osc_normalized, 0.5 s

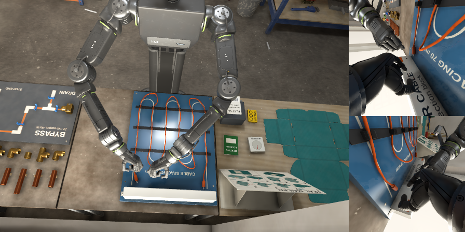R 662 -123 71, 71 0 -71, 0 100 0, 13, tips 15 21 90, 15 57 92, 5 37 62, -8 34 55, -18 33 50. L 686 -6 86, 71 0 -70, 0 100 0, 13, tips 14 -21 91, 15 -57 91, 5 -37 62, -8 -34 55, -18 -33 50. Base. Camera 914 -16 1137, -46 6 -89, -3 100 9

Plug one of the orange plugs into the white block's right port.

[0.003, 0.054, -0.125, -0.002, 0.005, 0.418, 0.68, 0.000, 0.000, 0.000, 0.000, 0.000, 0.000, 0.000, 0.000, 0.000, 0.000, 0.000, 0.000, 0.000, 0.000, 0.000, 0.000, 0.000, 0.000, 0.000, 0.000, 0.000, 0.68, 0.000, 0.000, 0.000, 0.000, 0.000, 0.000, 0.000, 0.000, 0.000, 0.000, 0.000, 0.000, 0.000, 0.000, 0.000, 0.000, 0.000, 0.000]
